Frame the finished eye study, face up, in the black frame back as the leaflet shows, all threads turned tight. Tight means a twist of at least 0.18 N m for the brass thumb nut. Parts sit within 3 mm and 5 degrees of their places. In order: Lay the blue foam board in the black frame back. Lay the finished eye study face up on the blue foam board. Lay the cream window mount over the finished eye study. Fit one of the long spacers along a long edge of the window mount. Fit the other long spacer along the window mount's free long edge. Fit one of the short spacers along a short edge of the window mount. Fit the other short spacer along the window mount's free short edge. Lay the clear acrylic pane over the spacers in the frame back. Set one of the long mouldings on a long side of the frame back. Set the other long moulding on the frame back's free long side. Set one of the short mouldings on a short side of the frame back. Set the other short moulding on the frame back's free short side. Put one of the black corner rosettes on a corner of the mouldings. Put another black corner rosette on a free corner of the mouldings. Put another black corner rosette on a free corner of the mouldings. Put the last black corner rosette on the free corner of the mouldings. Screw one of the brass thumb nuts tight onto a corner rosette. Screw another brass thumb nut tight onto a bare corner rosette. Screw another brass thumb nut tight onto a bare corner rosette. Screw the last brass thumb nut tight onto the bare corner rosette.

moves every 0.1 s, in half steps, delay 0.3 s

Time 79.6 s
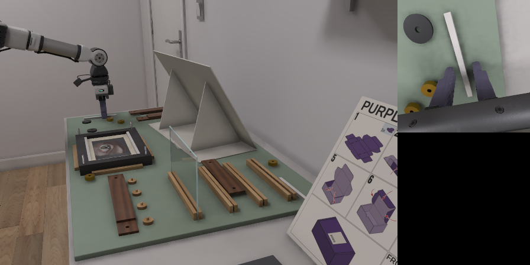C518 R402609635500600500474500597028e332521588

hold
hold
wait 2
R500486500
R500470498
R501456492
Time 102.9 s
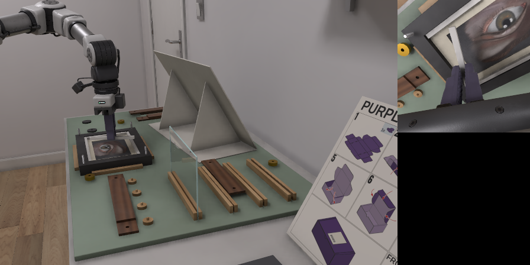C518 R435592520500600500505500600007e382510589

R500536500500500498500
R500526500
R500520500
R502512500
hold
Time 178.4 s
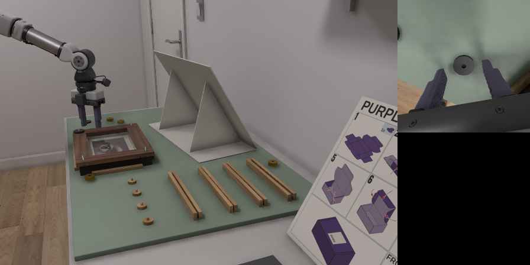C518 R401606593500600499589500454054e321506597

hold
R500500500502500500460
R500500500502500500460
R500500500500500500460
hold
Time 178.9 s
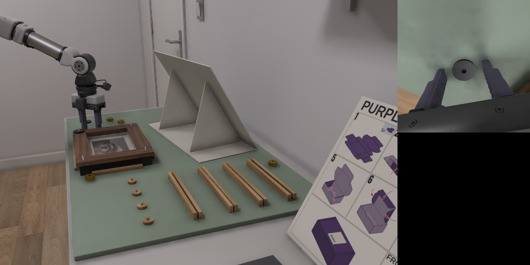C518 R401609593500600500589500454054e321508598

R500500500500500500460
R500500500500500500467
hold
hold
hold
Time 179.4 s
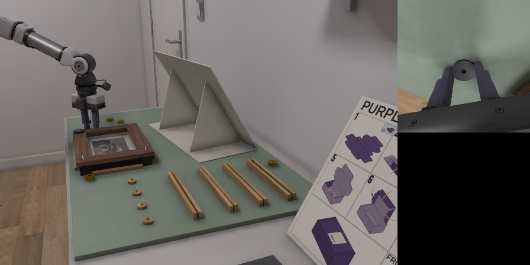C518 R401609593500600500589500454032e321508598

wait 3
R500486500
R502472498
R511458496
R524454492
R546454481
R568460473
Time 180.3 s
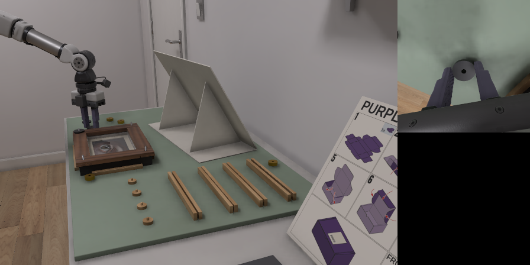C518 R401605593500600500589500454032e321506597

R583464467
R587468464
R590468461
R588470460
R586470460
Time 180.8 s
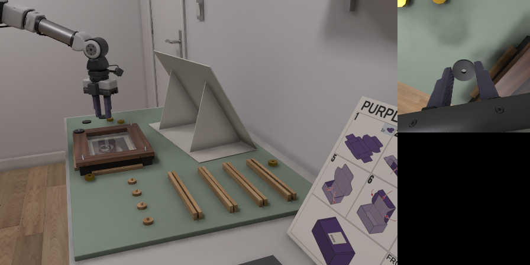C518 R416594588499600500589501454032e332502598

R577474464
R559480474
R537488484
R518494491
R505498497
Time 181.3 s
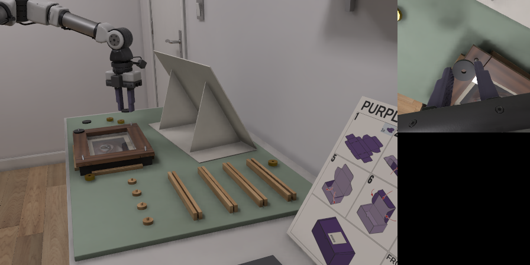C518 R437587578499600500589501454032e353501597

hold
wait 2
R498508498
R499516496
R497526491
R495530491500502500500
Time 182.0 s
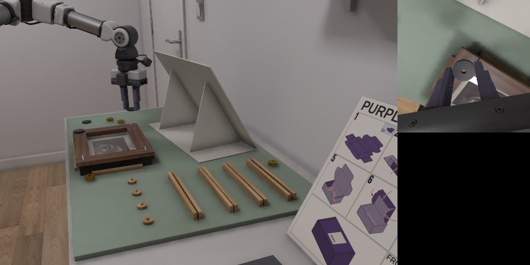C518 R440586577500600500589500454032e357501596

R495528491
R497522493
R498518498
R498516500
R500516500
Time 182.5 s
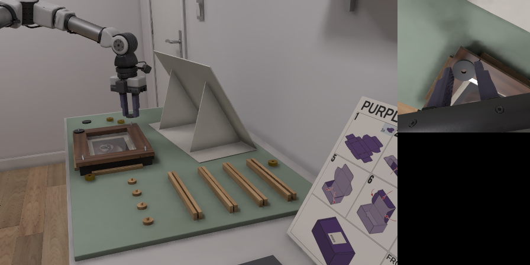C518 R440592575500600500588500453032e358504597

R500518500
R500518500
R500516500
R500510500
hold
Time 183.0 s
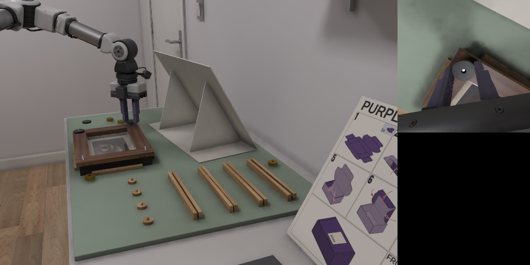C518 R439596574500600500588500453032e359506597

hold
R500502500500500500512
hold
hold
hold
hold
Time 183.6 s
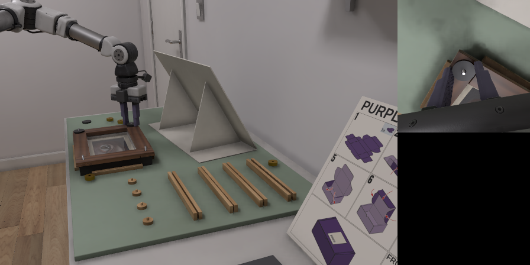C518 R439599574500600500588500453032e359507597

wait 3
R500486500
R498472502
R490462509
R481462519498500500510
R464474534
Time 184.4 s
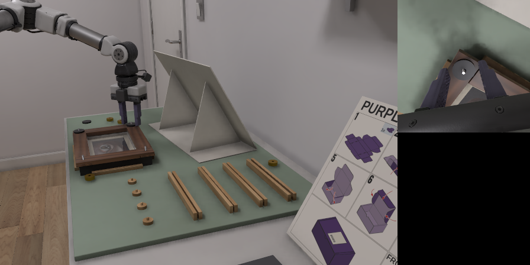C518 R439597574500600500588500453044e359507597

R447490548
R433504562
R425512570
R420516574
R420516574
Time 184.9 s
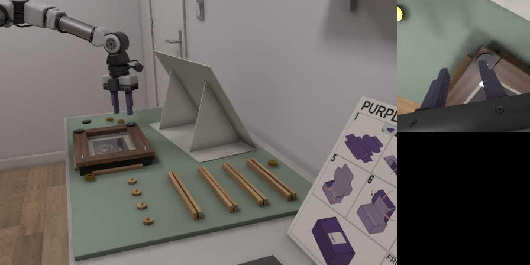C518 R431591582500600499588500453048e349503598

R420516574500498500500
R420516574
R421516572
R423516572
R425516570
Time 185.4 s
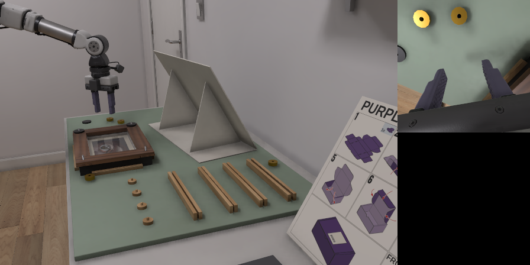C518 R411595601500600499589499453054e329503598

R430514563
R447510548
R468506531
R485504514
hold
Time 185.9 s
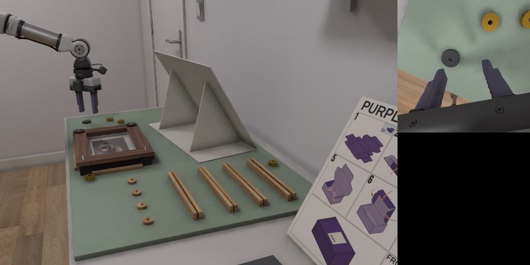C518 R392599618500600499589499454054e313505595

R500500500
hold
R502502500
R502514500
R502528500502500500500
R500536500
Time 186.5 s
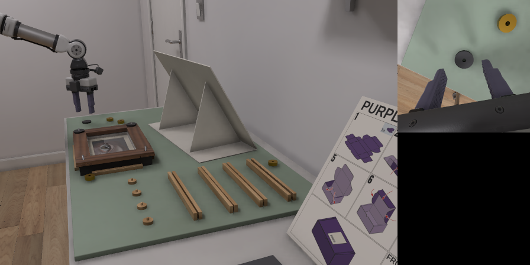C518 R389599621500600499589499454054e310506594

R500536500
R500530500
R500522500
R500512500
hold
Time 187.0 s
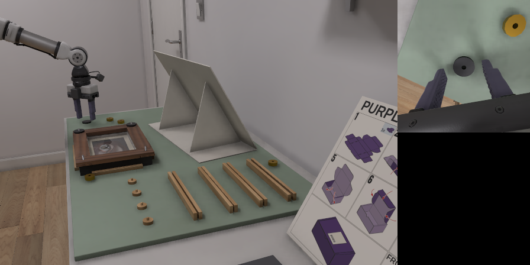C518 R389607621500600500589500454054e311509595

hold
R500500500500500502460
R500500500500500502460
R500500500500500500460
hold
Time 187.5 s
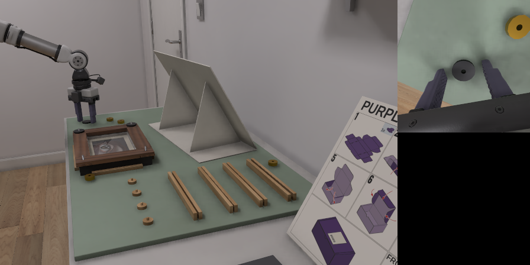C518 R389609621500600500589500454054e312511596

hold
R500500500500500500460
hold
hold
hold
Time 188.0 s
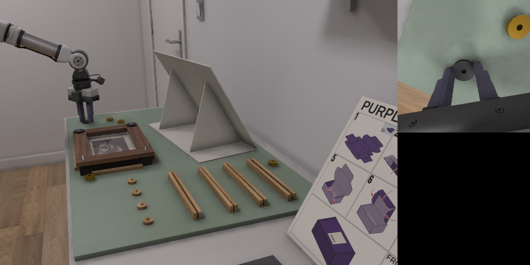C518 R389609621500600500589500454031e312511596

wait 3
R500484500
R501468496
R505458483
R510460463
R517466436
R523476413
R527482399
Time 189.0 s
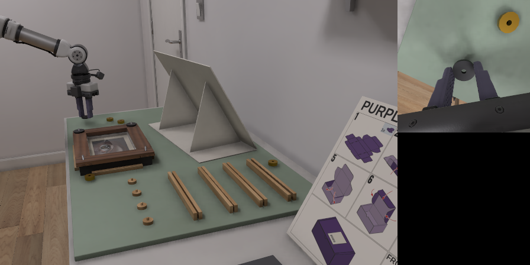C518 R390602618500600500589500454031e311508595

R530484396
R530486394
R531486392
R531486392
R530486394
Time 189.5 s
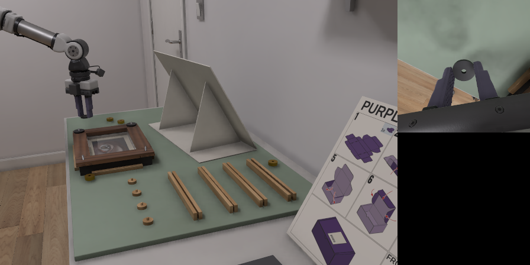C518 R396596595500600500589501454031e314501595

R528486393
R528486393
R530486394
R531486392
R531486392
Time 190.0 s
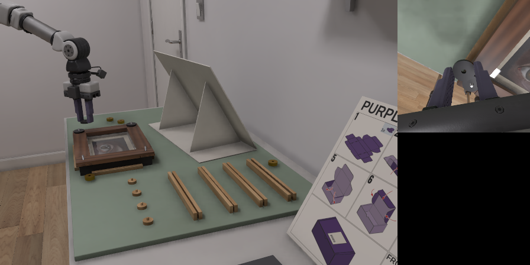C518 R404593568500600500589500454031e325498596

R528486393
R528488393e601510493
R527488391e608512484
R529488391
R526488393
